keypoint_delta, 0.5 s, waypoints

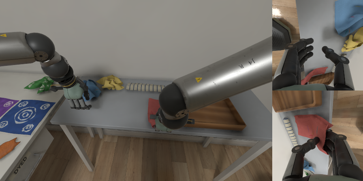R 114 479 356, 6 83 55, -7 55 -83, 0, tips 0 -3 141, 23 11 146, 0 12 150, -23 11 147. L -235 445 434, 10 96 25, 7 -26 96, 24, tips 0 22 145, 23 -20 147, 0 -20 146, -23 -20 147. Base. Camera 551, 0 65 76, 100 0 0

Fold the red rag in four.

R508453584493536435493525430t500503498i500500500m500494498r500500500 L500500500500499505500502496t500500500i500500500m500500500r500499500 B500500500
